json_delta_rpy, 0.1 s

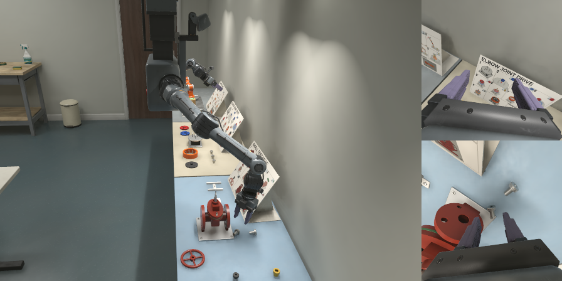R 356 -630 900, -17 2 -99, 72 -68 -14, 49. L 393 546 1209, 72 26 -64, 34 -94 0, 94. Base. Camera 39 -1815 1856, 12 90 -42, 99 -12 3

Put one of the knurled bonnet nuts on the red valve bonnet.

{"right": {"position": {"x": -1.4, "y": 0.6, "z": -2.0}, "rotation": {"roll": 0.0, "pitch": 0.6, "yaw": 0.4}}}
